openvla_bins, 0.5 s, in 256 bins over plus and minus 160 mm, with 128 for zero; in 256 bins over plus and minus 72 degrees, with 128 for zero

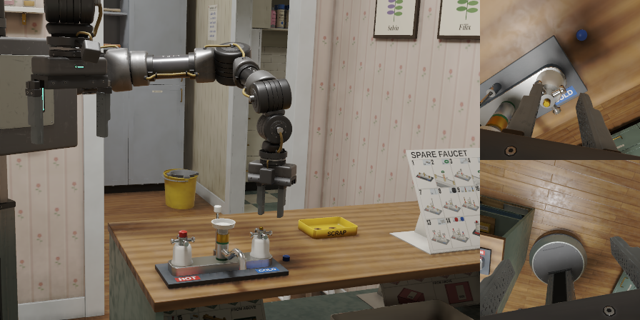R -271 -44 979, -4 98 19, -65 12 -75, 110. L 76 126 1508, -3 98 19, 91 11 -39, 39. Base. Camera 550, 4 -98 -19

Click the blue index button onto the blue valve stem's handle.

128 128 128 128 128 128 255 157 185 169 128 124 127 79 128 128 128
